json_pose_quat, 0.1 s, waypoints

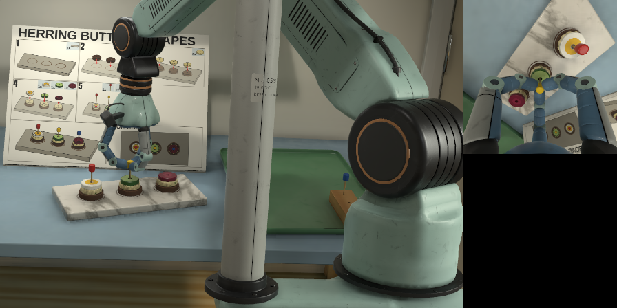R 452 361 63, -7 3 -100, 86 51 -4, 7, tips 0 -12 132, 10 6 132, -9 5 132. Base. Camera -916 326 604, 93 -11 -34, -9 -99 7
{"arm": {"position": [0.452, 0.361, 0.063], "rotation": [0.037, -0.497, -0.867, 0.002], "gripper": 0.007, "thumb": [0.000, -0.012, 0.132], "index": [0.010, 0.006, 0.132], "middle": [-0.009, 0.005, 0.132]}, "base": [0.000, 0.000, 0.000]}

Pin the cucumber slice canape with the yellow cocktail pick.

{"arm": {"position": [0.452, 0.361, 0.062], "rotation": [0.036, -0.497, -0.867, 0.001], "gripper": 0.000, "thumb": [0.000, -0.008, 0.129], "index": [0.004, 0.003, 0.128], "middle": [-0.003, 0.001, 0.127]}}
